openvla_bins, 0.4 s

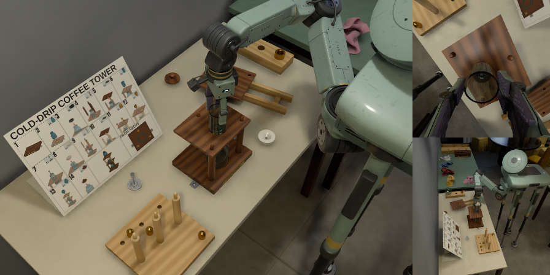R 33 -74 1213, -1 63 78, -35 -73 59, 53. Base. Camera 1156, 0 -62 -78

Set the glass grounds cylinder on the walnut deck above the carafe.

128 130 131 128 128 128 141 128 128 128
